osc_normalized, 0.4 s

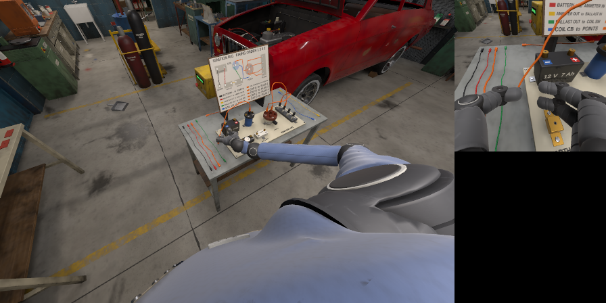R 812 -352 930, 84 -8 -54, -11 -99 -2, 26, tips 0 -25 159, 15 23 160, -15 23 160. Base. Camera 123 -41 1723, 56 -26 -79, -43 -90 0

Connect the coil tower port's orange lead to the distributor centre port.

[0.064, 0.254, -0.122, 0.015, 0.117, -0.567, 0.66, 0.000, 0.000, 0.000, 0.000, 0.000, 0.000, 0.000, 0.000, 0.000, 0.000, 0.000, 0.000]
